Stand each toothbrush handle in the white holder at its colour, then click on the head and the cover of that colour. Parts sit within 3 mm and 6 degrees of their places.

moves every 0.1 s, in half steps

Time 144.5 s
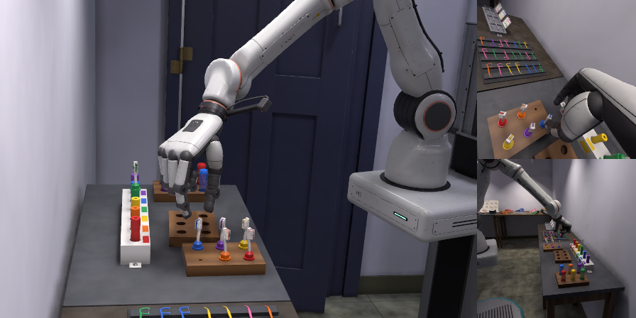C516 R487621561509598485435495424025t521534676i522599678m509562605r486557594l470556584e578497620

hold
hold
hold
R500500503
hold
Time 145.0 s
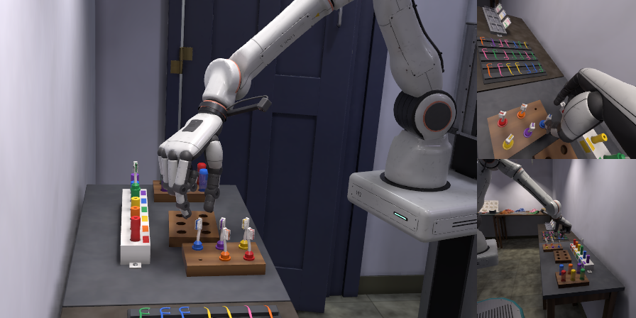C516 R487621561509598485435495424025t521534676i522599678m509562605r486557594l470556584e578498620

R500498503
hold
hold
R503516502t500501500i500499500
R505536504t500504500i500496500
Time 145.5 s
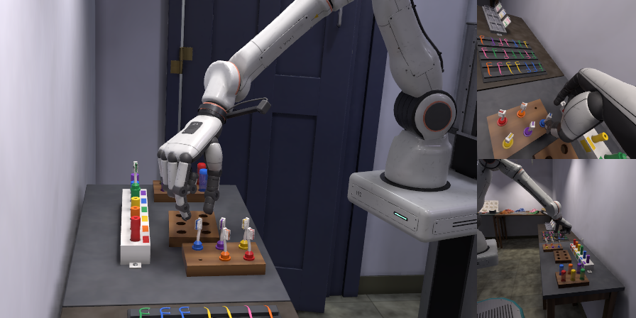C516 R487623562509598485435495424025t521534676i522599678m509562605r486557594l470556584e577498620

R505554504
R502558501i500496500
R502550501t500503500i500496500
R502534501
R502516501t500503500i499496500
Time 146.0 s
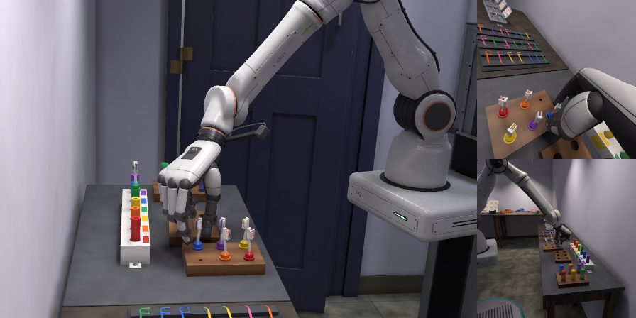C516 R487636562510598485435495424017t522540676i522593678m509562605r486557594l470556584e570502618

Rt500503500i500496500
Ri500496500
Rt500503500i500495500
Rt500503500i500495500
Rt500503500i500495500
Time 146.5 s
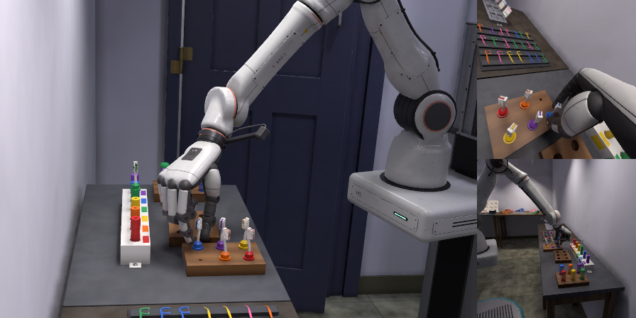C516 R487636562509598485435495424009t522544676i522587678m509562605r486557594l470556584e570503618

Rt499503500i500495500
Rt499503500i500495500
Rt500503500i501495500
Rt500503500i501495500
Rt500504500i501495500
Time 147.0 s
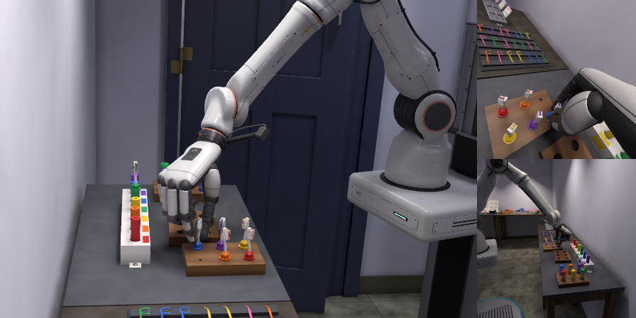C516 R487636562509598485435495424002t521548676i523580678m509562605r486557594l470556584e570503618

Ri500495500
Rt500504500i500495500
Rt500504501
Rt500501500
Rt500504498i501494497m500500499r500500498l501500499
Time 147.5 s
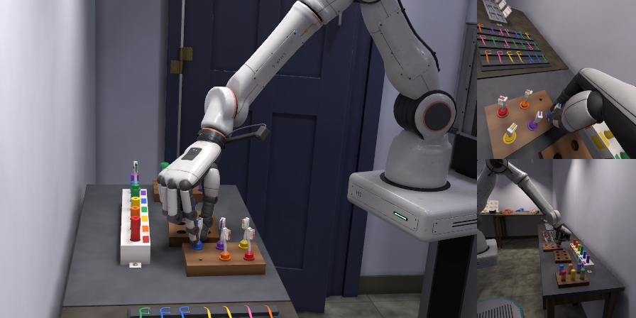C516 R487636562509598485435495424000t521550677i523575679m509562605r486557594l470556584e570503618

Rt501508496i502490496m500500495r500500496l501500496
Rt501510496r500500496
Rt501510497m500500495r500500496l501501496
Rt501509498i501491497m500500496r500500496l501501496
Rm500500496r500500496
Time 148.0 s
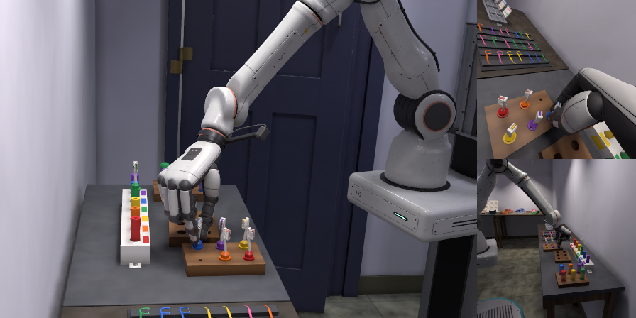C516 R487636562509598485435495424000t521552676i523574678m509562598r486557587l470557578e570503618

Rm500500496r499501496l500501497
Rm500500496r499501496l500501497
R500494503m500500496r500501496l500501497
R500472503m500500496r500501496l500501497
R497446508m500501496
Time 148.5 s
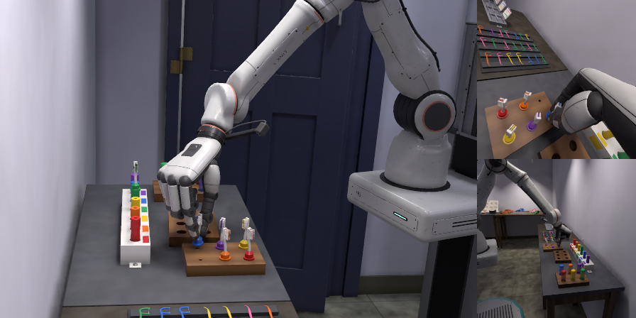C516 R487634562510598485435495424000t521552676i523574678m509562592r486558582l470558574e571502619

R483426527
R466420550m500501498r499502499l500501499
R453424565
R446432574
R442440579r500502499
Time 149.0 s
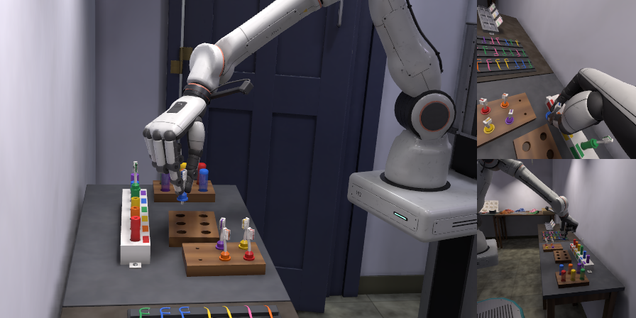C516 R475613577509598484435494424000t521552676i523574678m509564589r486560580l469560573e576498625

R441446581
R441450581
R441450581
R441456581
R437462583
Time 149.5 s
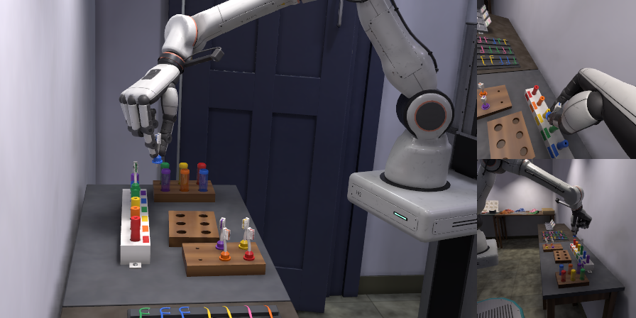C516 R458600599509598484435494424000t521552676i523574678m509564589r486561579l469560572e568503632

R438484586
R440510582
R455546561
R473568537
R488564516
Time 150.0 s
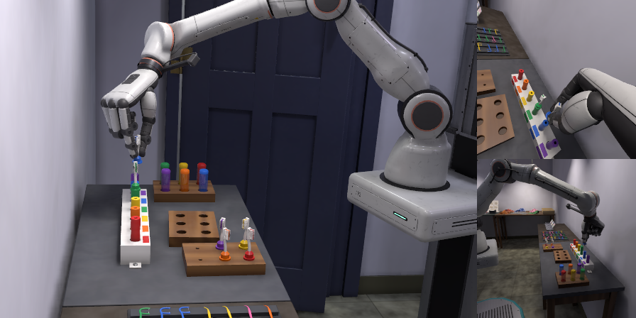C516 R446609615510598484435495424000t521552676i523574678m509564589r486561579l469560572e555515639

R496542505
R503520500
hold
hold
hold
hold
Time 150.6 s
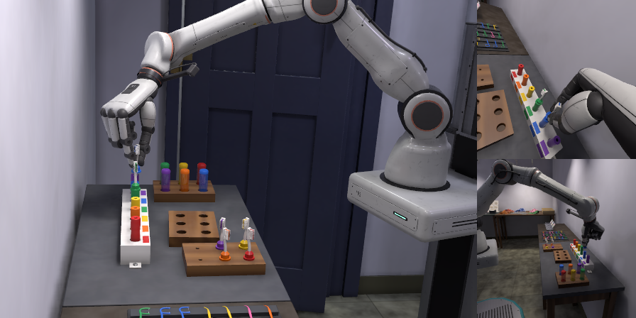C516 R446614615509598485435494424000t521552676i523574678m509564589r486561579l469560572e553516640

hold
hold
R502496497
hold
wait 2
R500508500t502509497i501492497
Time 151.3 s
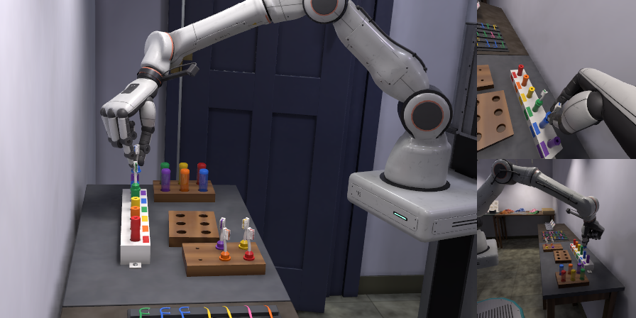C516 R445613615509598485435494424000t521552676i523574678m509564589r486561579l469560572e553516640

R498518499
R500516497
R501510498
R503508500
R503510502
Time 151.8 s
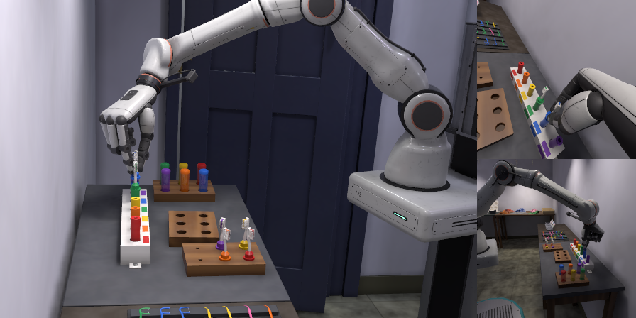C516 R445618615509598485435494424000t522552676i523574678m509564589r486561579l469560572e552518640

R502512501
R502514501
R503512500
hold
hold
R506516502t501513497i502488496
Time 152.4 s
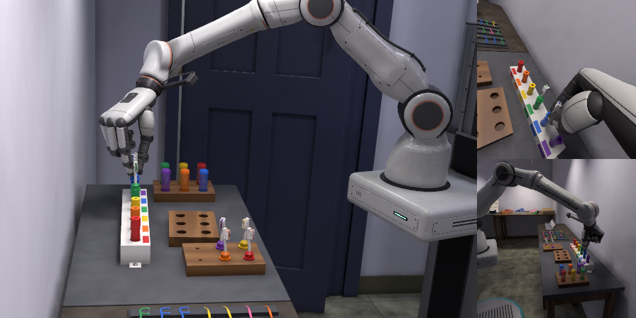C516 R445619615509598484435494424000t522552676i523574678m509564589r486561579l469560572e551519640

R508526503t501513496i502487495
R508534503t501513496
R509538501i503485495
R509534501
hold
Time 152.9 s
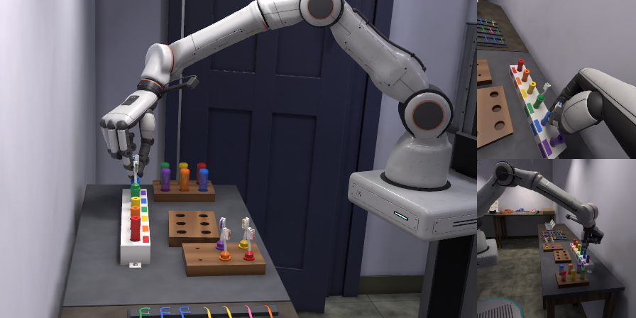C516 R445621615508598484435493425000t522552676i525573678m509564589r486561579l469560572e551519640

hold
hold
R506516499t500507498i500493497
R504502498t500501500i499500500
R501500498t500499500i500501500
R503500500t501499500i501502500
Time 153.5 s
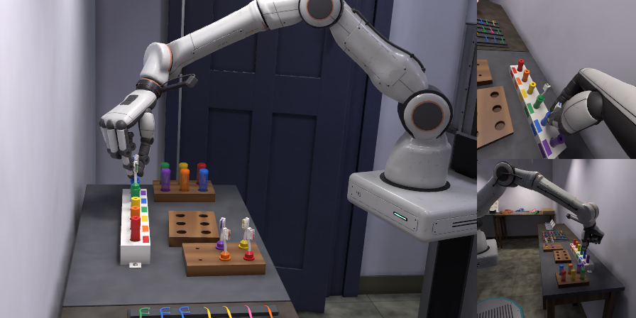C516 R445620615509598484435494424000t522550676i524574678m509564589r486561579l469560572e551519640

R503500500t501498500i501502500
R503498500t500498500i500503500
R503496500t499491500i498514500m500499506r500498505l501497503
R503490500t499485500i497523499l500498504
R503476500t499484500i497521500m500499511r500497510l501497508
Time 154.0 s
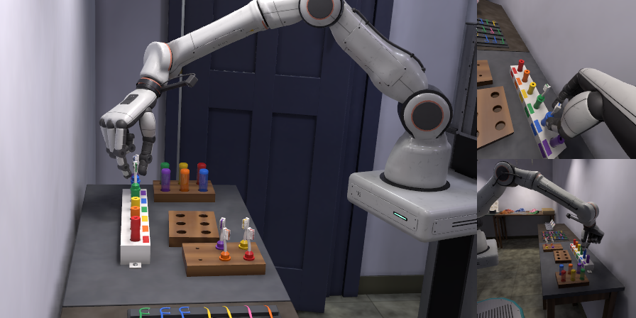C516 R445619615509598485435494424018t521538676i523592677m509563595r486559584l469557576e551519640

R503456500t500491500i498512500m500500506r500499506l500499505
R506430495t500498500i499503500m500501505r500500505
R514416488500498500500t500502500m500500503r500500503l501500502
R538436458500496500500i500499500m500500503r500500503l501500502
R562476429501496498500m500500503r500500503l501500502
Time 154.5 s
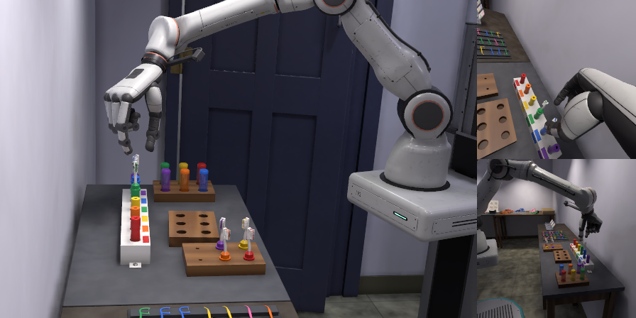C516 R450603609509598485436494423026t521534676i521599678m509562602r486558592l470556582e558511638

R574504413501496498500m500500503r500499502l500500503
R575512414500496500500r500499502
R576518417500496500500m500500502
R573520417498496499500l501499501
R572522419498496499500
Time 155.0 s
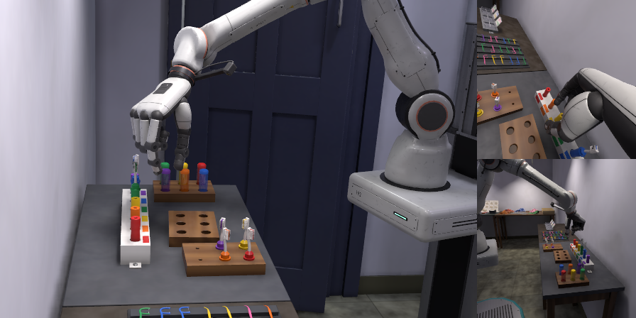C516 R470608586510598485439494421025t521534676i522599678m509562605r486557594l470555585e571501629

R573524417498494499500
R573522417
R573522417500496500500
R572522419500496500500
R572524421498496499500
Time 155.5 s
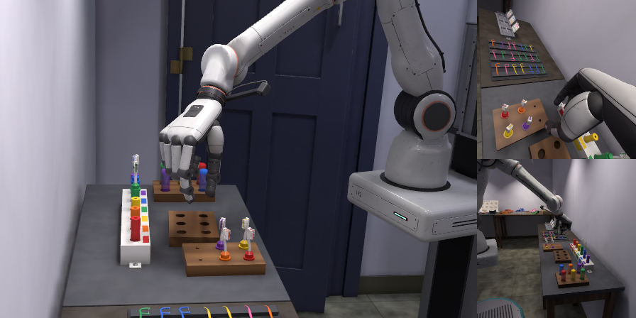C516 R489615564510599486442495419025t521534676i522599678m509562605r486557594l470555585e581496622

R567524425498496499500
R560524432
R543520452497496500500
R528516471
R514508488
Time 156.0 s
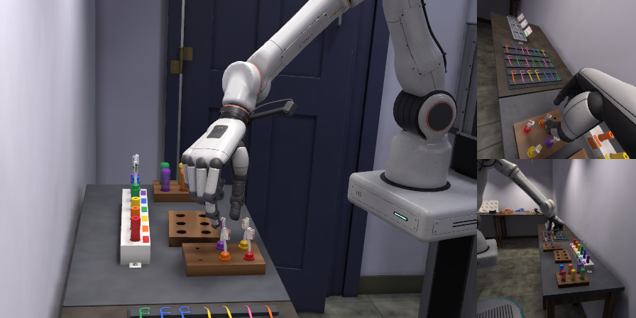C516 R502621550511598486444495417025t521534676i522599678m509562605r486557594l470555585e584495618

hold
R500498503500498500500
R500498503
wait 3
R500498503
hold
R500498503
hold
hold
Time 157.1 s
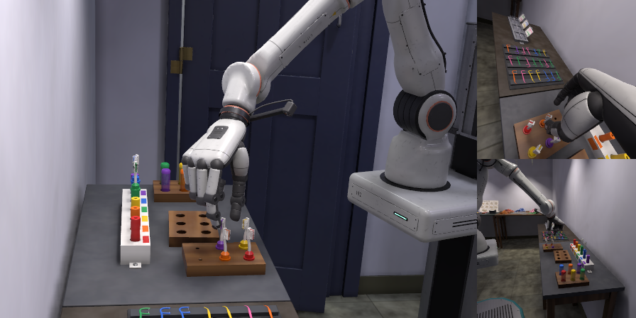C516 R502621550511598486445495417025t521534676i522599678m509562605r486557594l470555585e584495618

R500516503t500502500i500498500
R498536503t500504500i500496500
R499554502
R500560500t500504500i500496500
R502552501t500503500i500496500
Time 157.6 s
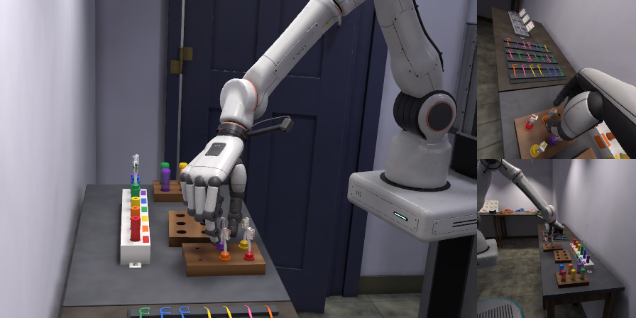C516 R501631550512598487445495417019t521538676i522596678m509562605r486557594l470555585e578499615

R502534501t500503500i500496500
R502514501t500503500i500496500
Rt500503500i500496500
R500498503t500503500i500496500
Rt500503500i500495500
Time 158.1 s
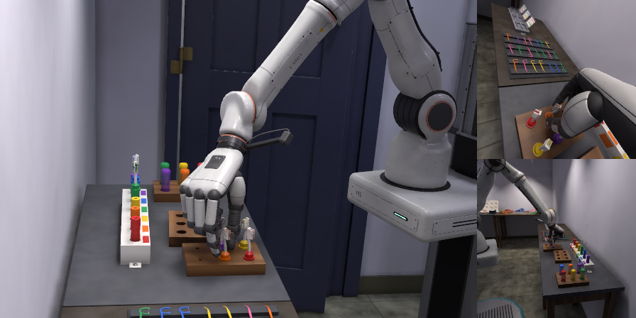C516 R501636550511598486445495417012t522543676i522590678m509562605r486557594l470555585e575500614

Rt500503500i500495500
Rt499503500i500495500
Rt499504500i500495500
Ri501495500
Rt500504500i501495500
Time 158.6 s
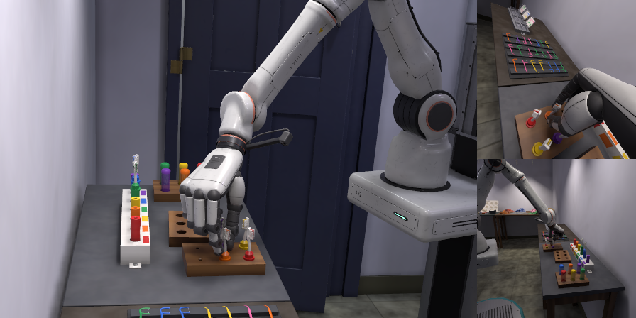C516 R501636550511598486445495417003t521548676i522582678m509562605r486557594l470555585e575500614

Rt500504500i500495500
Rt500504500i500495500
Rt500504500i500495500
Rt500504500i501496500
Rt500502500i500497499r500500499
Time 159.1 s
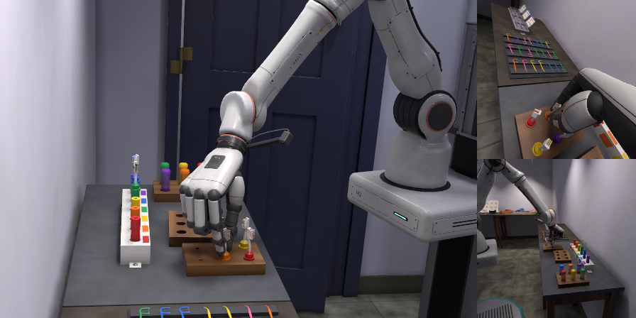C516 R501636550511598486445495417000t521552677i523576679m509562605r486557594l470555585e575500614

Rt501505498i501493497m500500497r500501497l500501497
Rt501508497i502491496m500499495r500500496l501500496
R503498500t501509497r500500496l501501496
Rt501510497i502491497m500500495r500500496l501501496
R502498501m500500495r500500496l501501496
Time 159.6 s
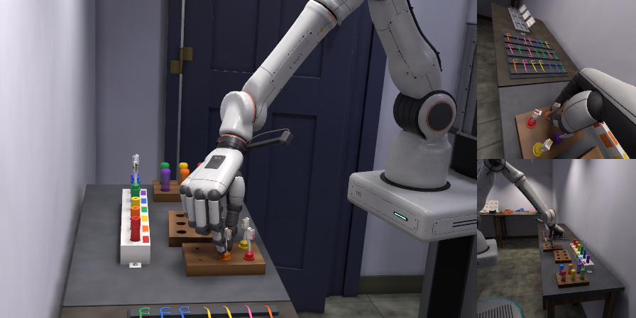C516 R501636550511598486445495417000t521553676i524575678m509561600r486557589l470556580e575500614

Ri501490497r500500496
Rm500500496r499501496l500501497
R502494501m500500496r499501496l500500497
R502474501t501510497m500500496r500501496l500501497
R498452503m500501496r500501496l500501497
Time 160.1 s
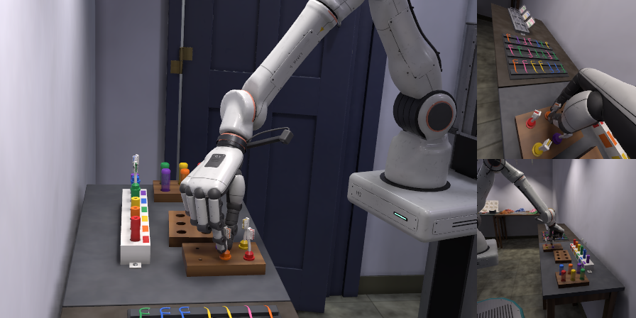C516 R501634550511598486445495417000t521553676i523575678m509562593r486558583l470557575e576499615

R478430513
R455422524
R430430535m500501498r499502499l500501499
R416450540
R407468543
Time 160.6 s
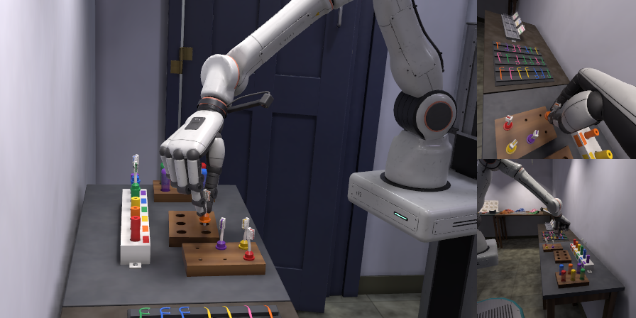C516 R487617557511598486445494417000t521553676i523575678m509564589r486560580l469559572e577498619

R404478546r500502499
R404484546
R405486545
R413488541
R423492538
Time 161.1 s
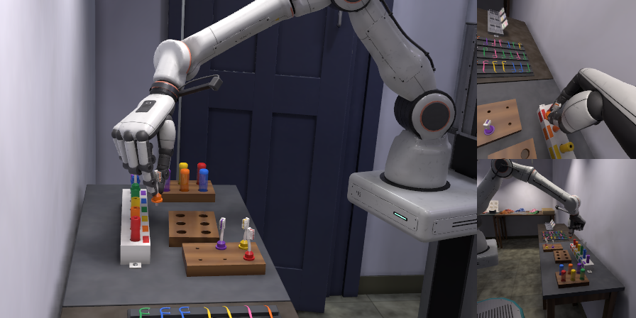C516 R463613567512598486445495417000t521553676i523575678m509564589r486561579l469559572e561509622

R443498528
R467502515
R487500508
hold
R503498500
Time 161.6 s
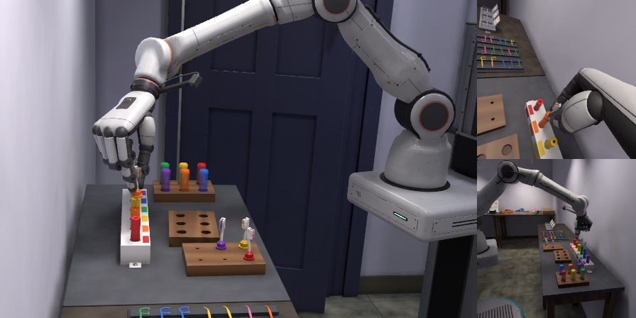C516 R452613573511598486445495417000t521553676i523575678m509564589r486561579l469559572e555514623

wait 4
R503498500
hold
hold
hold
R500508500
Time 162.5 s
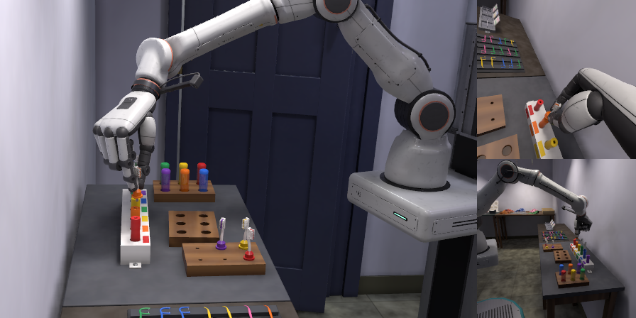C516 R452613572511598486445494417000t521553676i523575678m509564589r486561579l469559572e555514623

R498516499
R498516499
R500508500
R502508501
R502510501
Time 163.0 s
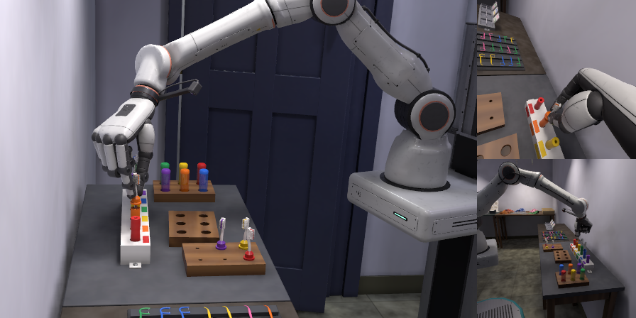C516 R452617572511598486445495417000t521553676i523575678m509564589r486561579l469559572e553516623

R502514501
R502516501t502510497
hold
R503510502
hold
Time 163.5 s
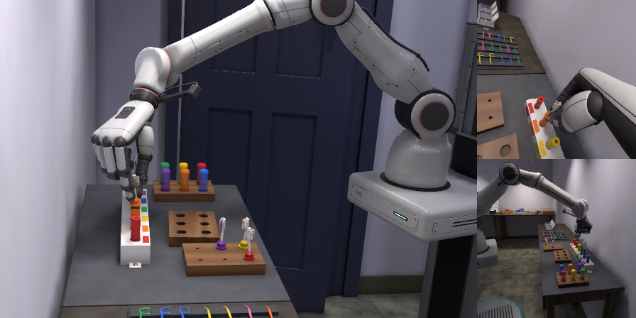C516 R451618572511598486445494417000t522554676i523575678m509564589r486561579l469559572e553516623

hold
R506520502t502511497i502488496
R506528505t502513496i503485495
R508534506
R509540504t500510497i502487495m500500501
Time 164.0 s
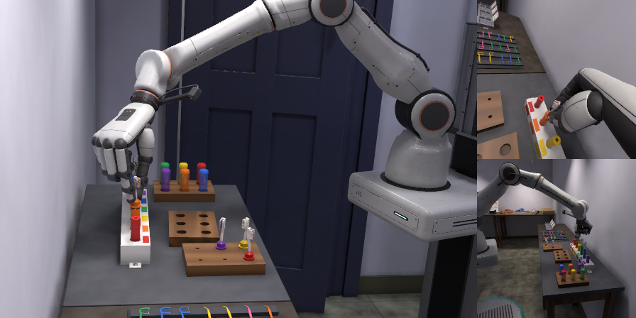C516 R451620573510598485444493417000t523555676i524575679m509564589r486561579l469559572e552517623

Rt499509498i501488496r500500501l501500501
R509534501501500498500t499506499i500491497m500500503r500499502l501499502
Rt500504499i501493498m500499504r500498504l501498503
Rt500504499m500499505r500498504l501498504
R506528502t500503499i501495498m500500503l500499502
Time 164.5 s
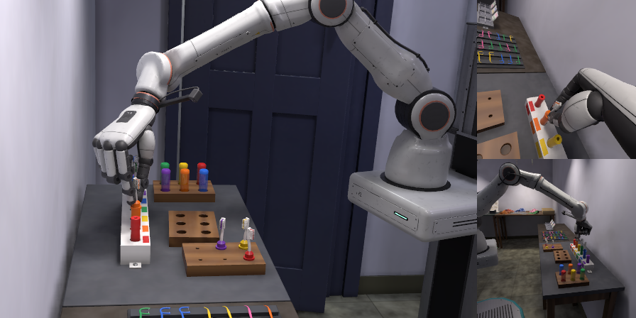C516 R452621573510598485444493417000t522554676i524575679m509563593r486559583l469557575e552517623

R504516498t500501500i500498500m500500499r500501499l500501499
R502502497t500499500i500501500m500501497r500501497l500501498
R502498497t500499500i500501500l500501498
Rt500499500i500502499
Rt500499500i499505500m500500499
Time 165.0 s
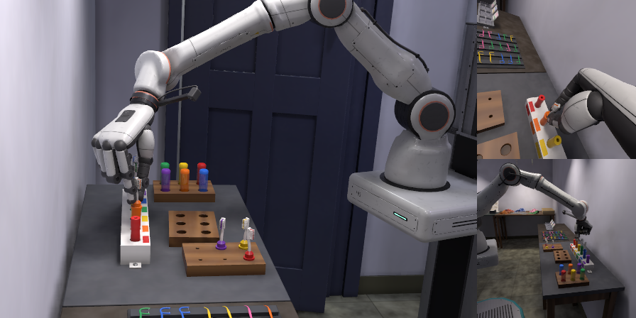C516 R451620572511598486444494417000t522550677i524574678m509564592r486560581l469558574e552517623

R503498500t500496499i498511499m500499502r500500501l501500501
Rt499489499i497522498m500499507r500497504l500500504
R502492501t499482500i497530498m500497507r500498509l500500505
R502476501i499518500m500497506l500500505
R503458502t500493501i500505501m500498505r500500506l502497505
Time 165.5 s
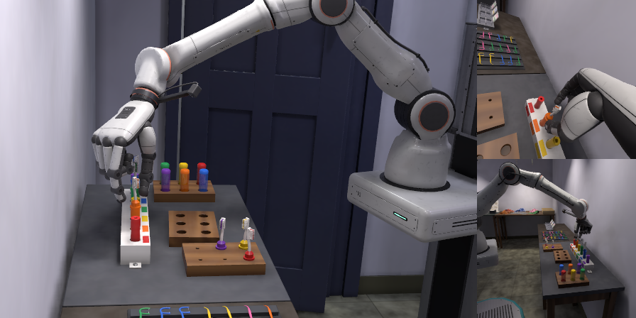C516 R452617572511598486444494417027t521533676i521602678m509560600r486557590l469558580e553516623

R507434500500502500500t501500500m500500503l501498505
R520422497500504500500t500502500m500500503r500500503l501498504
R554450490500504500500t500501500m499501503
R590498482
R607528479501504498500
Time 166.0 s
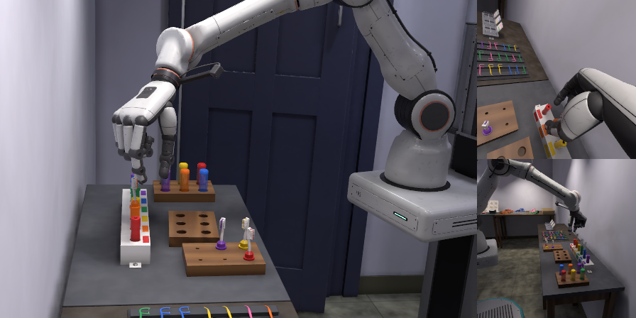C516 R465607570510598485442494419025t521534677i521600678m509561604r486557593l470555584e565505623

R607532479m500501502
R606534481500504500500
R602534483m500501501
R599534483501502498500
R585532485500504497500
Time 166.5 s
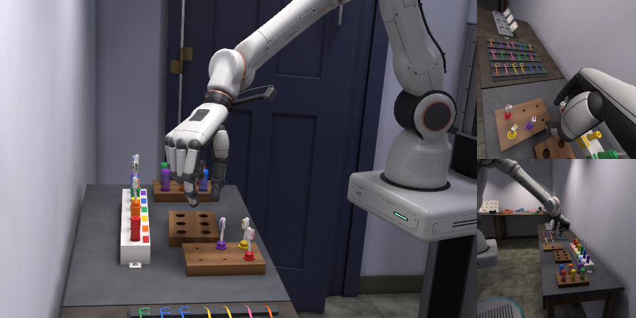C516 R490616565509599486439494421025t521534677i521599678m509561605r486557593l470555584e583495622

R561528488500504497500
R538520493
R517510497
R506502502500500500500
hold
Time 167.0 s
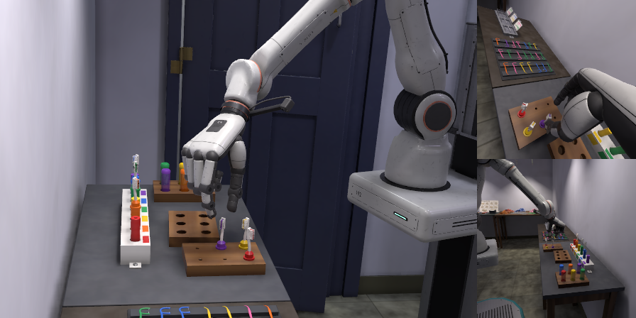C516 R499621564509598485437494422025t521534677i521599678m509561605r486557593l470555584e587494622

hold
hold
hold
hold
hold
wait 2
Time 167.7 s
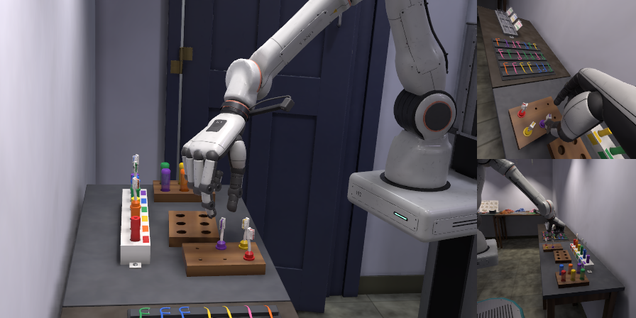C516 R499621564509598485437494422025t521534677i521599678m509561605r486557593l470555584e587494622

R502518501t500502500i500498500
R500538503t500505500i500495500
R502554501i500495500
R502558501t500504500i500495500
R502552501t500504500i500494500
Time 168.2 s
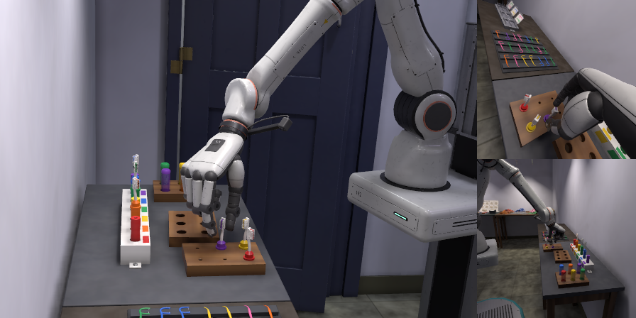C516 R499633564510598486437495422017t521539677i522594678m509561605r486557593l470555584e580497620

R500536503t500504500
R502516501t500504500i500494500
Rt500504500i500494500
Rt500504500i500494500
Rt500504500i501494500
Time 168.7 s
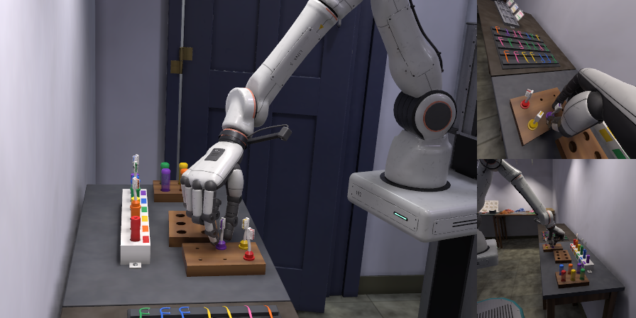C516 R499636564510598485437495422006t522546677i522585679m509562605r486557593l470555584e577498620

Rt500504500i501494500
Rt500504500i501494500
Rt499504500i500494500
Rt499504500i500494500
Rt500505500i501494500
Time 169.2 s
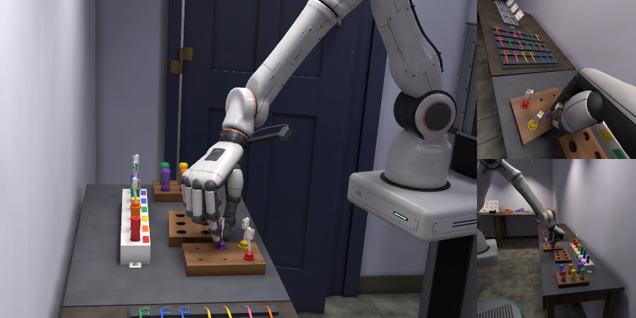C516 R499636564510598485437495422000t521551677i523577679m509562605r486557593l470555584e577498620

Rt500502500
Rt501504499i501495498m500500499
Rt501509497i501493497m500500496r499500497l500501497
Rt502514495i501493497m500500495r500500496l501500496
Rm500500495r500500496l501501496
